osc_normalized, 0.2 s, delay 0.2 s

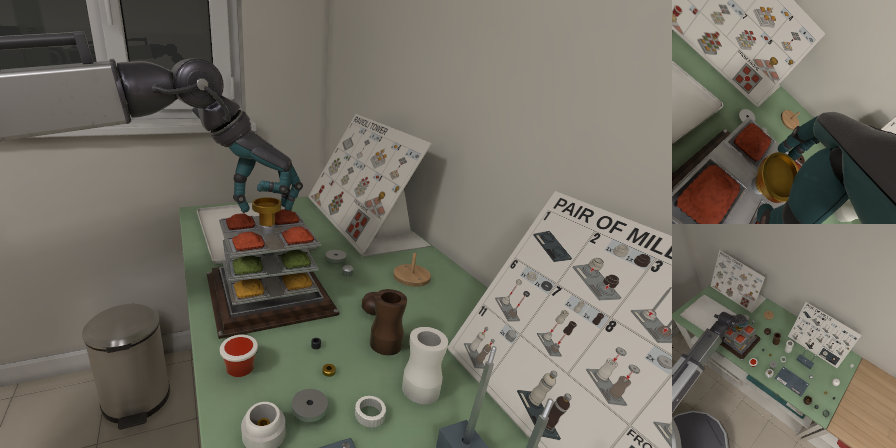R 700 312 191, -3 -3 -100, 93 37 -4, 61, tips 15 9 122, 24 85 123, 6 85 123, -9 31 78, -18 32 70. Base. Camera 780 -378 452, 6 92 -40, 100 -5 4

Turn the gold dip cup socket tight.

[0.000, 0.002, 0.002, 0.005, 0.001, 0.657, -0.31, 0.000, 0.000, 0.000, 0.000, 0.000, 0.000, 0.000, 0.000, 0.000, 0.000, 0.000, 0.000, 0.000, 0.000, 0.000, 0.000, 0.000, 0.000]
